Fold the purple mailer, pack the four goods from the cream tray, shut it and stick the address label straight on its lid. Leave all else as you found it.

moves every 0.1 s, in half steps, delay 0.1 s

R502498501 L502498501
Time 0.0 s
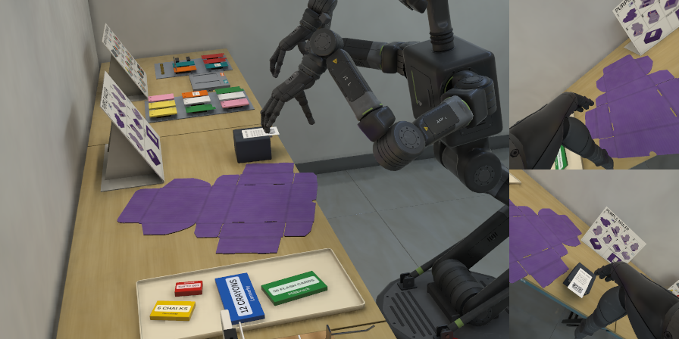C523 R517645788500600500401500483096t515488623i521606624m504606625r487607622l472604602e545644855 L508649678500600500599500516096t515512623i521394624m504394625r487393622l472396602e572657644

B501503498
B503511494
B507522489
B511533483
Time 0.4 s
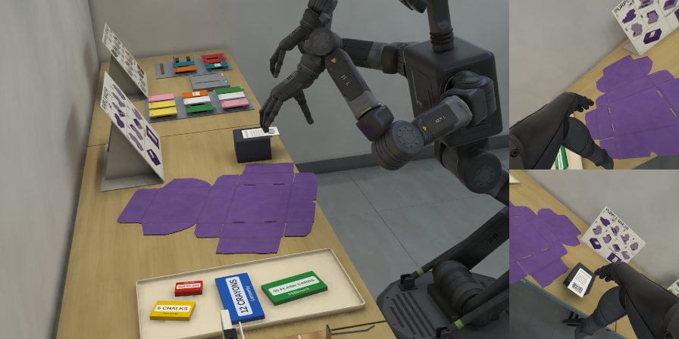C523 R517645787500600500401500485096t515488623i521606624m504606625r487607622l472604602e547644852 L507649677500600499599500515096t515512623i521394624m504394625r487393622l472396602e570657641

B514543478
B517551474
B519556471
B521560468
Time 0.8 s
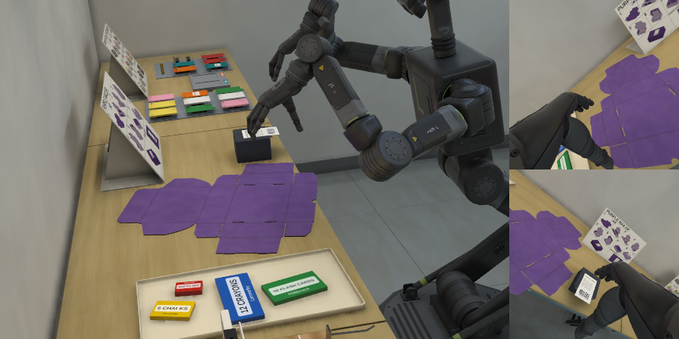C523 R516645773500600500400500492096t515488623i521606624m504606625r487607622l472604602e550644836 L497649664500600500600500508096t515512623i521394624m504394625r487393622l472396602e558657625

B522564466
B523565465
B522563466
B521560468
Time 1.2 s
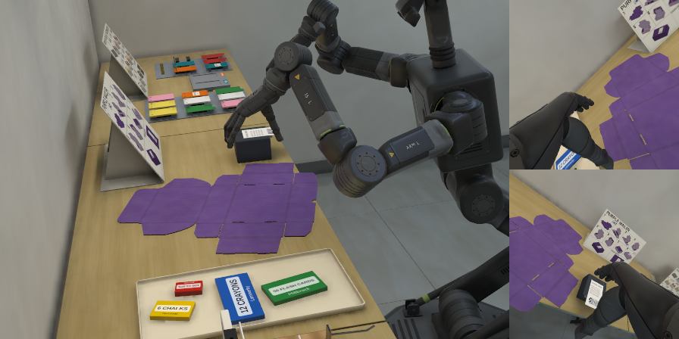C523 R512645755500600500400500504096t515488623i521606624m504606625r487607622l472604602e553644817 L481649649500600500600500496096t515512623i521394624m504394625r487393622l472396602e540657606

B519556471
L504496502 B516548475
B513539480
B510530484
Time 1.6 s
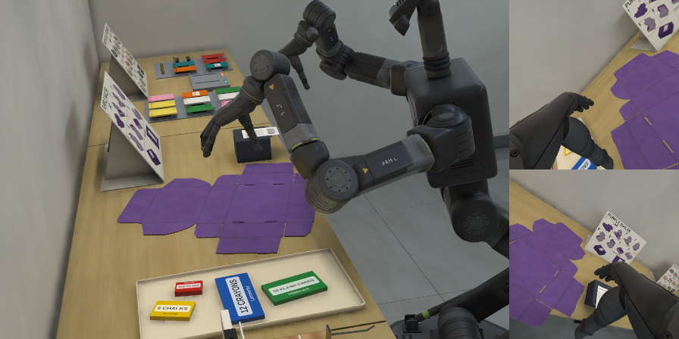C523 R509645743500600500401500510096t515488623i521606624m504606625r487607622l472604602e554644802 L471649640500600500599500489096t515512623i521394624m504394625r487393622l472396602e525656592

B506519490
hold
hold
hold
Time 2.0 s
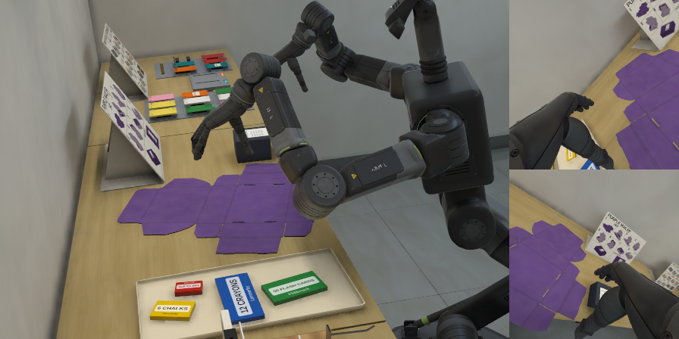C523 R508645742500600500401500512096t515488623i521606624m504606625r487607622l472604602e555644798 L469649639500600500599500488096t515512623i521394624m504394625r487393622l472396602e521656589

hold
hold
hold
hold
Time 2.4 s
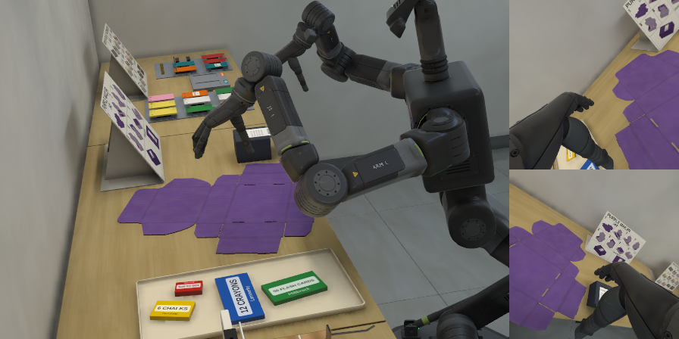C523 R508645742500600500401500512096t515488623i521606624m504606625r487607622l472604602e554644798 L469649639500600500599500488096t515512623i521394624m504394625r487393622l472396602e521657589

hold
hold
L502498501500502500500
L501504503498508499500
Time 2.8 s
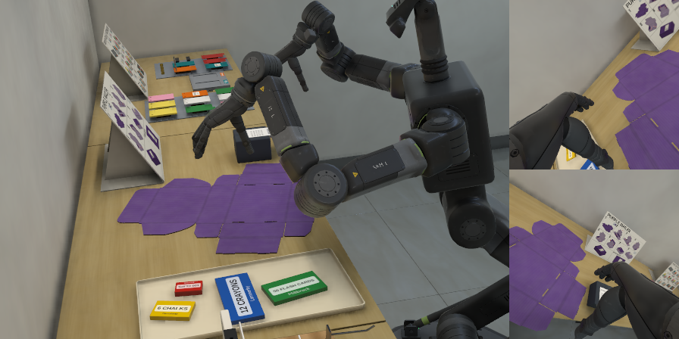C523 R508645742500600500401500512096t515488623i521606624m504606625r487607622l472604602e554644798 L469649639500600500599500488096t515512623i521394624m504394625r487393622l472396602e521657589

L502516510493522497500e503498495
L504528520490540493500e506496487
L506538525488554492500e509494482
L507548528491566491500e510496478
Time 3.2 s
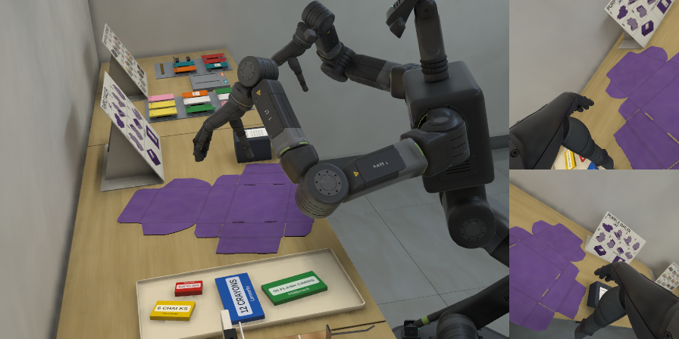C523 R508645742500600500401500512096t515488623i521606624m504606625r487607622l472604602e554644798 L470655643504600492591493460096t515512623i521394624m504394625r487393622l472396602e522656587

L508556530494574490500e514496476
L510560529500578491500e515494474
L511560528507576494500e519496469
L511558523514570498500e519496469
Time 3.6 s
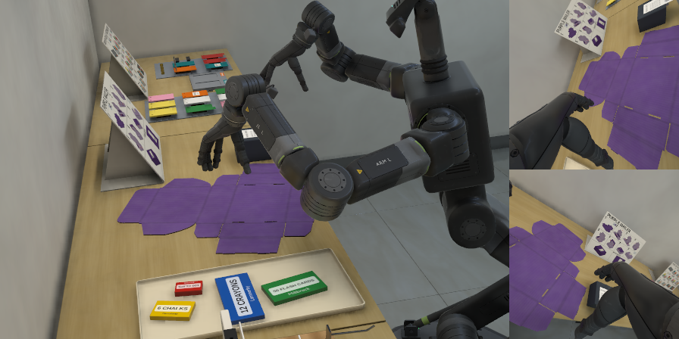C523 R508645742500600500401500512096t515488623i521606624m504606625r487607622l472604602e554644798 L471668649504599490558490420096t515512623i521394624m504394625r487393622l472396602e525655582

L508550520520564501500e518496471
L504542515525554503500e517496473
L499536511526542506500e516496476
L494526504525530508500e517498479
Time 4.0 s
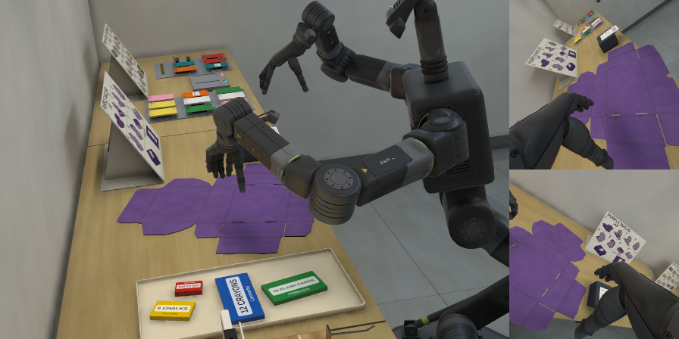C523 R508645742500600500401500512096t515488623i521606624m504606625r487607622l472604602e554644798 L471676652501600503530502405096t515512623i521394624m504394625r487393622l472396602e528654577

L493518501521520508500e512498484
L496512500514512507500e507498490
L497508501507506503500
hold
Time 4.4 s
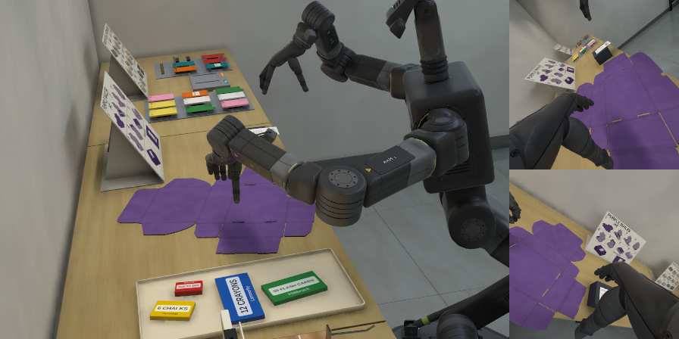C523 R508645742500600500401500512096t515488623i521606624m504606625r487607622l472604602e554644798 L470679652498599513519514403096t515512623i521394624m504394625r487393622l472396602e530653574

hold
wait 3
L504496500
hold
hold
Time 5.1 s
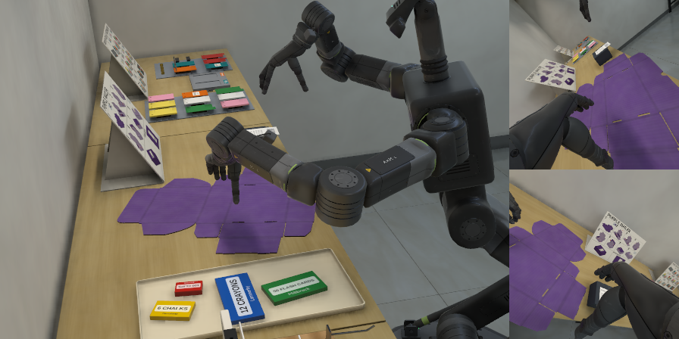C523 R508645742500600500401500512096t515488623i521606624m504606625r487607622l472604602e554644798 L470679652498599513519514403096t515512623i521394624m504394625r487393622l472396602e530653574

L503496499
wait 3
Li499500500m500510500r500504501
Li497500500m500534493r500524499l501512505
Li495500500m501555471r501558481l504543504
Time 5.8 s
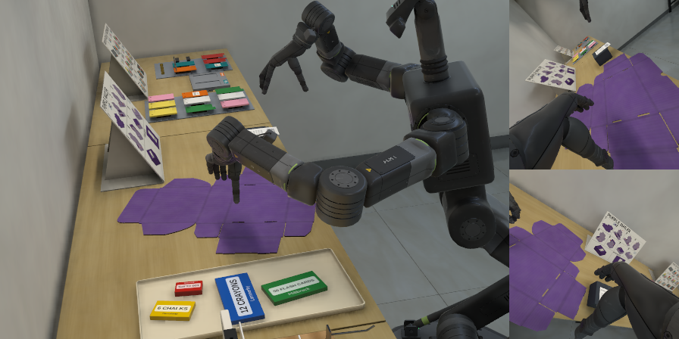C523 R508645742500600500401500512096t515488623i521606624m504606625r487607622l472604602e554644798 L470678652498599513519514403096t515512623i520394624m504407625r488401623l472398604e530653574

Li495500500m502549457r502560455l507563481
Lm502527461r503539450l506550456
Lr501511464l503523458
Lm500502493r501501486l500502475
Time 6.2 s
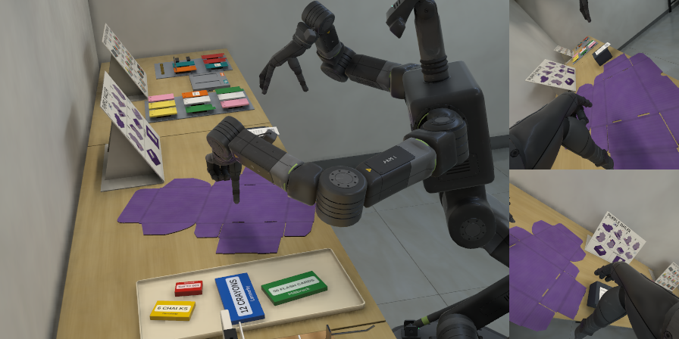C523 R508645742500600500401500512096t515488623i521606624m504606625r487607622l472604602e554644798 L470678652498599513519514403072t515512623i515395624m506456579r490461572l479462569e530653574

Lm500501495l500500494
Lr500500498l501500498
R503498499 Lr500499498l501499497
R502500496498498499500 Lm500500499l500499497
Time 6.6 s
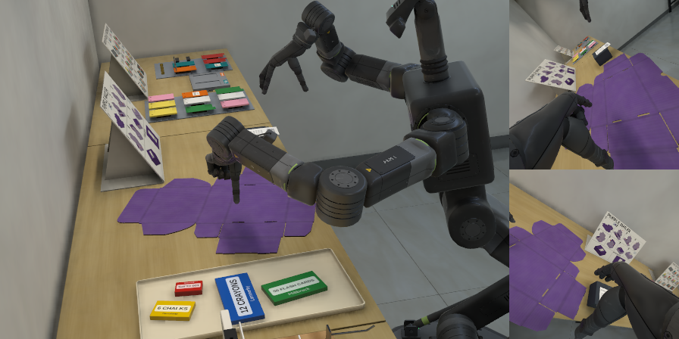C523 R508645742500600500401500512096t515488623i521606624m504606625r487607622l472604602e554644798 L470678652498599513519514403072t515512623i515395624m506457575r490460566l479461561e530653574

R502502490496494498500 Ll500500499
R502506486493492497500e505502504 Ll500500499
R503506479491490496500e505500504
R505508476489486495500e505502504
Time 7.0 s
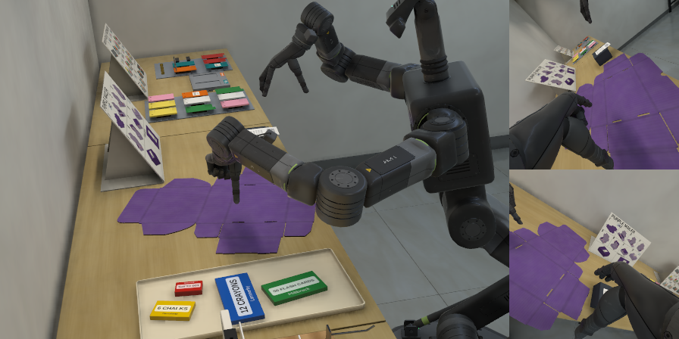C523 R508646739502600496400503507096t515488623i521606624m504606625r487607622l472604602e555644799 L470679652498599513519514403072t515512623i515395624m506457574r490460566l479461559e530653574

R507510468485484495500e505506504
R509512462481482493500e506508505
R511508459477480491500e508506506 Ll500500501
R513508453474478490500e508504506
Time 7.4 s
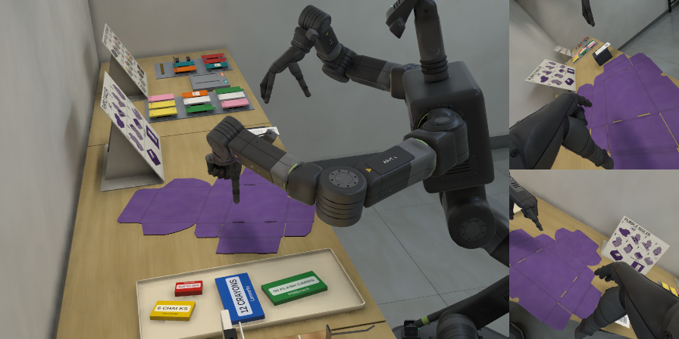C523 R510648732508599485400508494096t515488623i521606624m504606625r487607622l472604602e556645799 L470678652498599513519514403072t515512623i515395624m506457574r490460566l479461559e530653574

R516506448468478489500e511508510
R518502444464478487500e511510510
R520494443460478487500e510510507
R524488441456480486500e513510510
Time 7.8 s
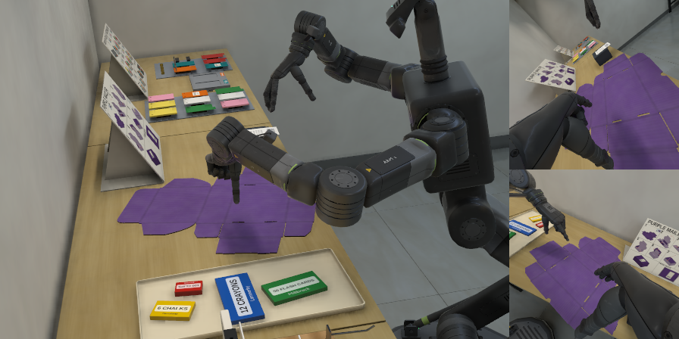C523 R513649720520591465404512476096t515488623i521606624m504606625r487607622l472604602e558646801 L470678652498599513519514403072t515512623i515395624m506457574r490460566l478461560e530653574

R527480440452482484500e513510510
R525468443446484483500e516510512
R520458448442488481500e516512512
R515448454437492479500e518512513
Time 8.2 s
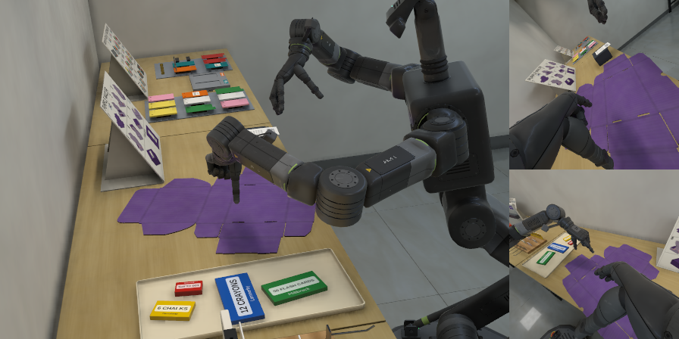C523 R519643707535571439409512461096t515488623i521606624m504606625r487607622l472604602e560648803 L470679652498599513519514403072t515512623i515395624m506457574r490460566l478461560e530653574

R506436463435496478500e518512513
R494426475430502475500e519512511
R479416488426510474500e519512511
R464416505427518472500e521512512
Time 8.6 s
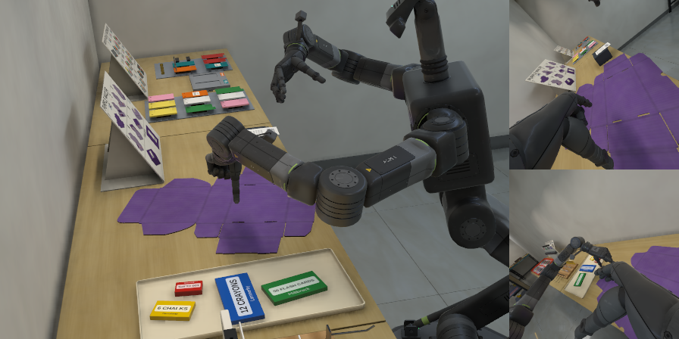C523 R518627701543530415410507457096t515488623i521606624m504606625r487607622l472604602e564650805 L470678652498599513519514403072t515512623i515395624m506457574r490460566l478461560e530653574

R447418523426524469500e521512512
R428424543426532460500e523510513
R420440557424534442500e524510514
R434464550428524419500e520510509
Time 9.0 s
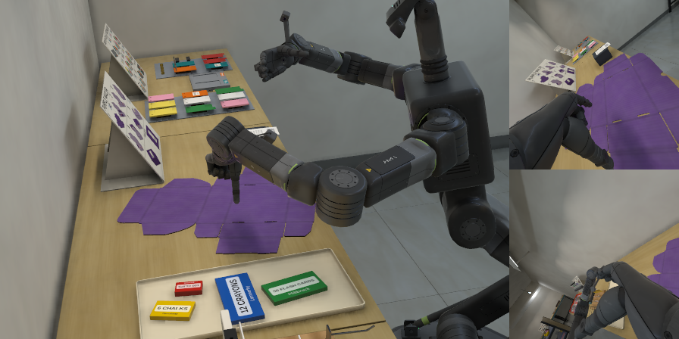C523 R504610708525474407406514470096t515488623i521606624m504606625r487607622l472604602e568652808 L470679652498599513519514403072t515512623i515395624m506457574r490460566l478461560e530654574

R458490533437506410500
R475506519441494410500
R480516515445490412500
R480522515443490411500
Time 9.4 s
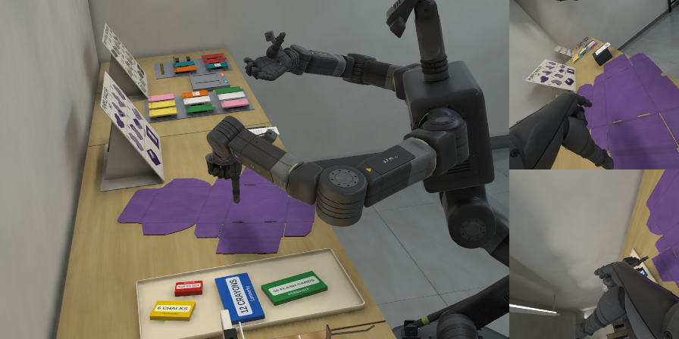C523 R494610714489429431432556453096t515488623i521606624m504606625r487607622l472604602e572653810 L470678652498599513519514403072t515512623i515395624m506457574r490460566l478461560e530653574

R479530517443490411500
R479540517441492410500
R481546517440492412500
R484552515438492413500
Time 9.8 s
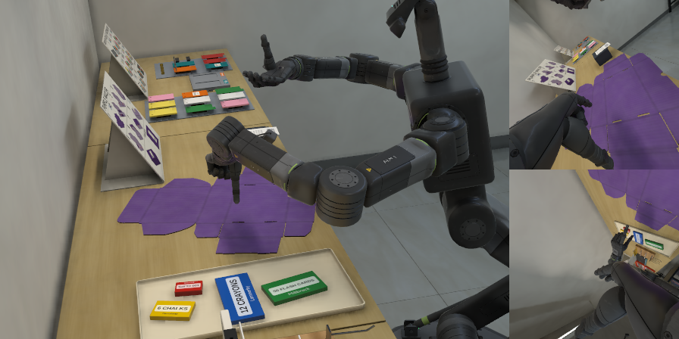C523 R488618719445426460474560425096t515488623i521606624m504606625r487607622l472604602e574653811 L470678652498599513519514403072t515512623i515395624m506457574r490460566l478461560e530653574

R483558516434496411500e509508504
R464558529428504408500
R435550549427516412500
R415544562435524423500e477498489
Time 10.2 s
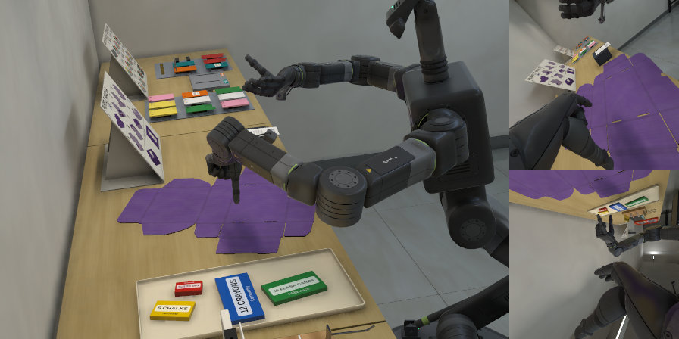C523 R477630727409459493496526404096t515488623i521606624m504606625r487607622l472604602e575654811 L470678652498599513519514403072t515512623i515395624m506457574r490460566l478461560e530654574

R413540561450528437500e469500485
R425546555458528440500e469500485
R439552544461524442500e468498483
R451560537462522440500e470498484
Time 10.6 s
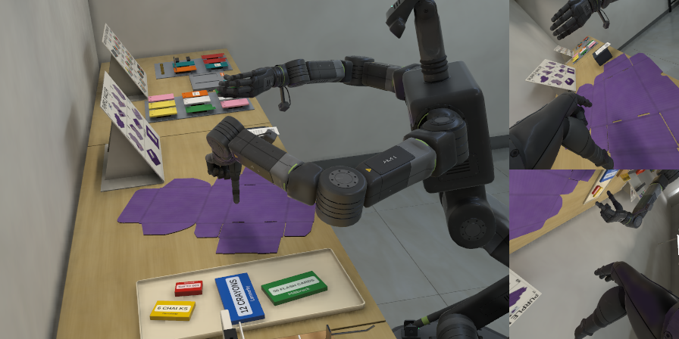C523 R462642739401501516484501401096t515488623i521606624m504606625r487607622l472604602e569654808 L470678652498599513519514403072t515512623i515395624m506457574r490460566l478461560e530653574

R465560528464518441500e472496484
R476560517467516440500e472496484
R485556508468512442500e471496482
R495554497470508446500
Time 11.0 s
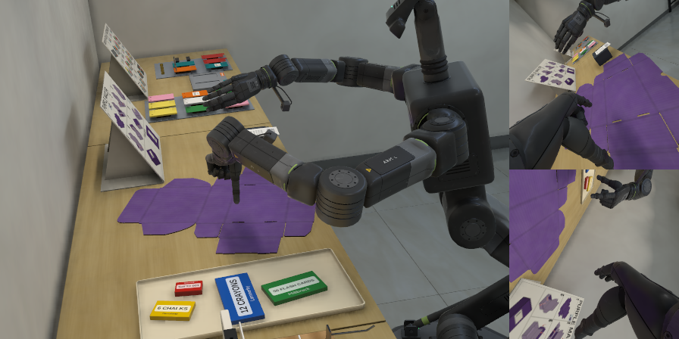C523 R457656742413544520472488405096t515488623i521606624m504606625r487607622l472604602e563653805 L470678652498599513519514403072t515512623i515395624m506457574r490460566l478461560e530653574

R504550491472506447500
R512542484474504448500
R519534478473502450500
R523528475476498453500
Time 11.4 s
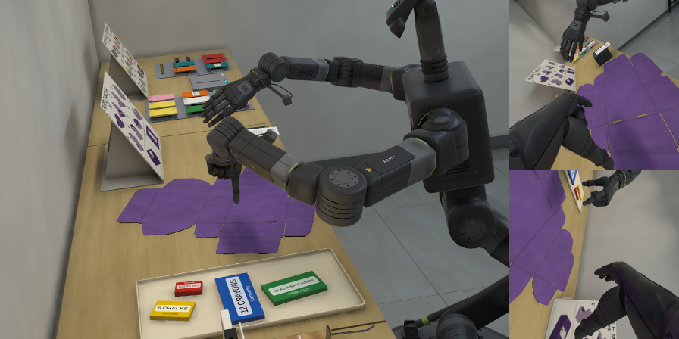C523 R460665739432572513465483408096t515488623i521606624m504606625r487607622l472604602e559652802 L470679652498599513519514403072t515512623i515395624m506457574r490460566l478461560e530653574

R526522473477496456500
R527514471477494460500
R528508474480494464500e484494488
R530508479483494465500e487492490
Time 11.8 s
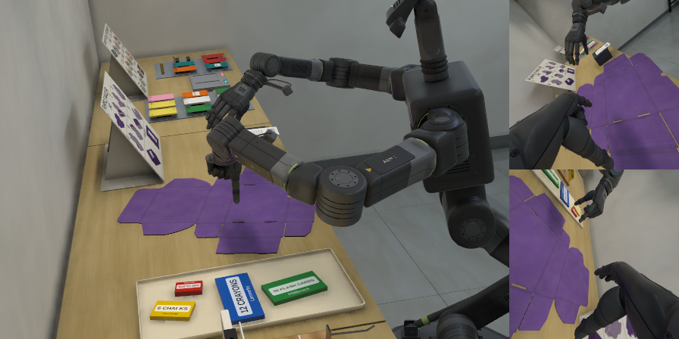C523 R466670733457590497462479410096t515488623i521606624m504606625r487607622l472604602e556652799 L470679652498599513519514403072t515512623i515395624m506457574r490460566l478461560e530653574

R532508489485496466500e490494493
R534512503487496467500e498502499
R534520521491496467500
R533524533494496471500
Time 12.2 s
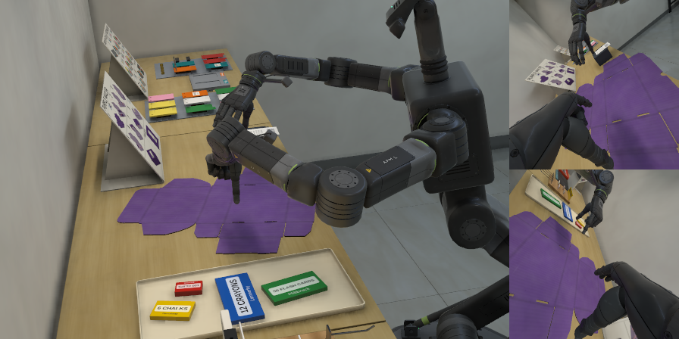C523 R474674734479597489460481410096t515488623i521606624m504606625r487607622l472604602e555652799 L470679652498599513519514403072t515512623i515395624m506457574r490460566l478461560e530654574

R533524538497498474500
R528520538499500479500
R525516532501500485500
R518512522501498489500
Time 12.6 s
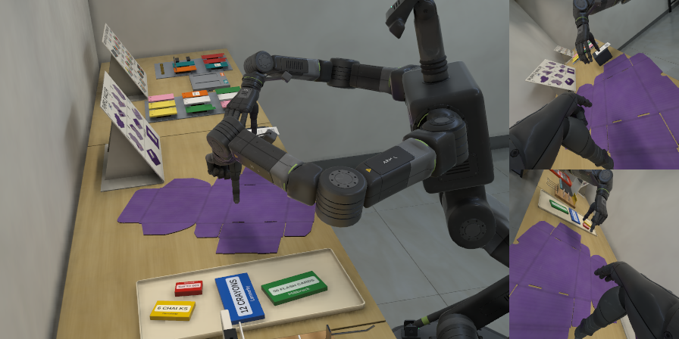C523 R479678740492599487459485410096t515488623i521606624m504606625r487607622l472604602e558653801 L470678652498599513519514403072t515512623i515395624m506457574r490460566l478461560e530654574

R511506514501498494500
R506502507
hold
hold
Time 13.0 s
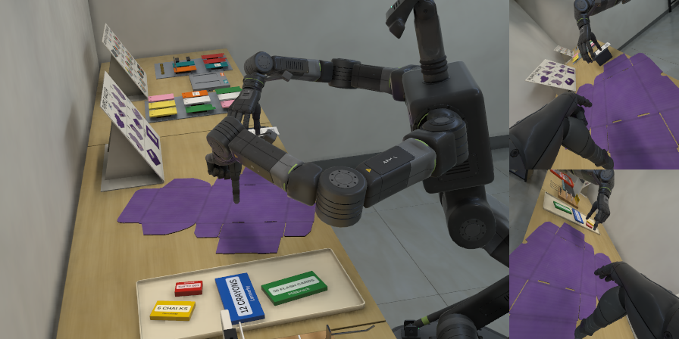C523 R480679742494599487459486410096t515488623i521606624m504606625r487607622l472604602e558653802 L470678652498599513519514403072t515512623i515395624m506457574r490460566l478461560e530654574

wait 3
R505496498
R505494498
hold
hold
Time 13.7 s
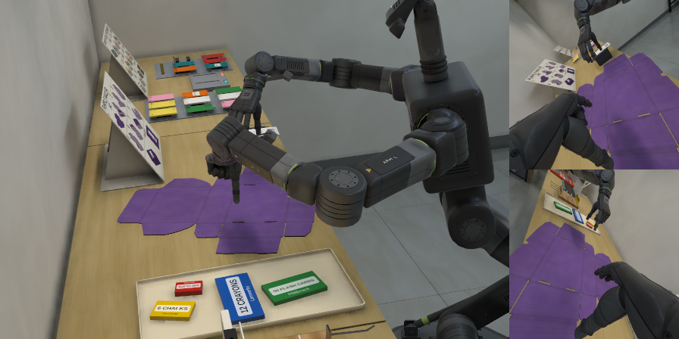C523 R481678742494599487459486410096t515488623i521606624m504606625r487607622l472604602e559653802 L470678652498599513519514403072t515512623i515395624m506457574r490460566l478461560e530654574

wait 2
Rm500497500
Ri498500500m500480498r500487501l500497502
Ri496500500m500453483r500460494l502476507
Ri495500500m502444459r502439468l506444494
Rm502460454r503449451l507439465
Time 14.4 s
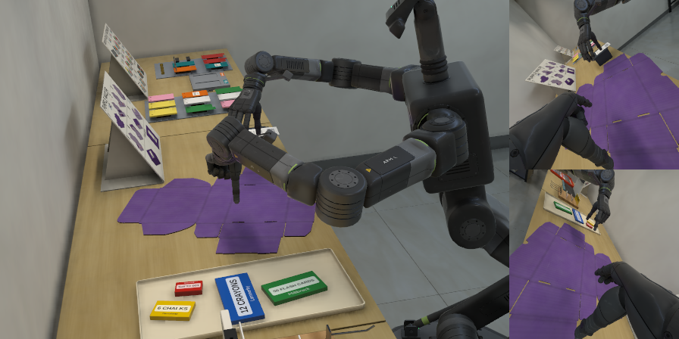C523 R481678742494599487459486410085t515488623i518605624m504571617r487578620l473589608e559653802 L470678652498599513519514403072t515512623i515395624m506457574r490460566l478461560e530654574

Ri498500500m502484467r502475453l504461454
Rr501495474l502490464
Rm500500496l500501488
Rl501500497
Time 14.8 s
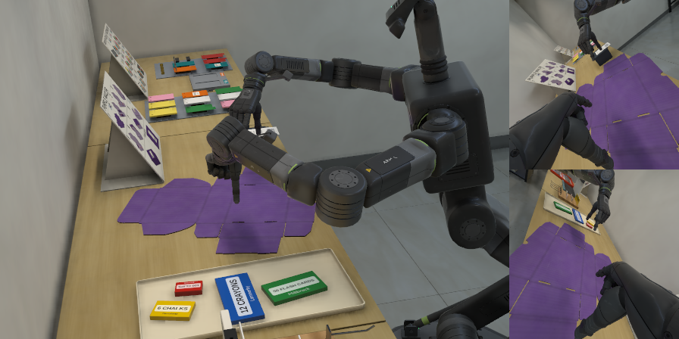C523 R481678742494599487459486410072t515488623i516605624m506544575r490540568l478538563e559653802 L470678652498599513519514403072t515512623i515395624m506457574r490460566l478461560e530654574

Rr500500499l501500498
Rl500501497
Rl500501498
hold
Li500502501
R489508499t500506501i500495501 L488508501t500494502i500512502
R471524501t500511501i500489501 L471524501t500489501i500517499
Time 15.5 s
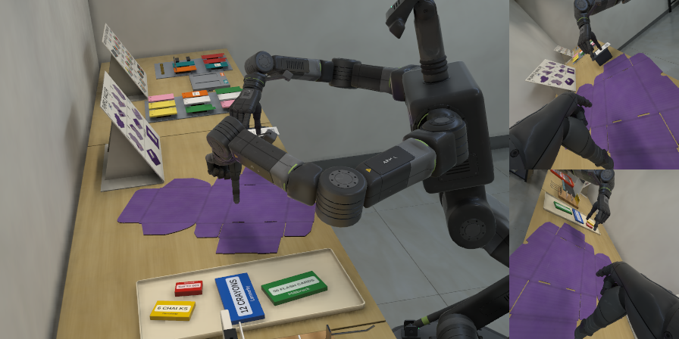C523 R479679742494599487459486410067t515491624i516602625m506544575r490540566l479539560e558653801 L469679652497599513519514403065t515510624i515402626m506457574r490460566l478461560e530654574

R456540504t500511501i500489501 L456538504t500489501i500514497
R454544504501502498500t500511500i500488496 L453542502t500489500i500510490
R459542503t500511494i500486487 L459540503501500503500t500491496i501510484
R463538502t500512486i501486483 L463538502t500489490i500506490
